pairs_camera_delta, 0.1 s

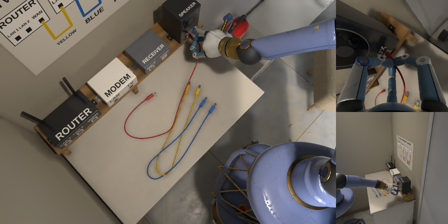R 93 -256 1004, -56 -34 75, 46 63 63, 2, tips 0 -5 128, 9 6 132, -10 6 132. Camera 996, -1 -28 -96

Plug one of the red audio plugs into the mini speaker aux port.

position x=-6 y=-5 z=+2 rotation rx=+0.3 ry=-0.1 rz=+0.1 grip=-2 thumb thumb_x=+0 thumb_y=+2 thumb_z=-1 index index_x=-11 index_y=-7 index_z=-8 middle middle_x=+11 middle_y=-7 middle_z=-8
